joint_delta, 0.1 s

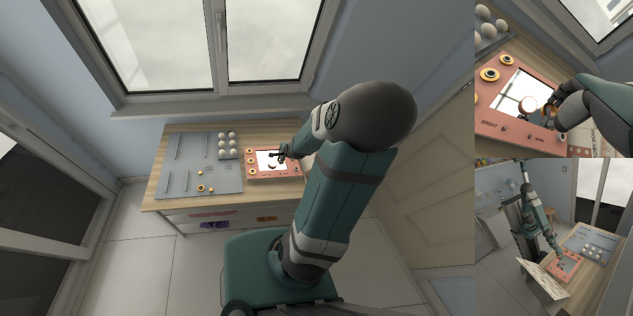R joints 15 16 136 -9 1, 494 -99 882, 1 0 -100, 96 -26 1, 29, tips 15 25 124, 22 68 126, 4 69 126. Torso joints 583. Base. Head -5 52. Camera 15 166 1528, 61 -6 -79, -9 -100 0

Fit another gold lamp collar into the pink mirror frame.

R583515488495494485t501511498i499493499m500496498 B500500500
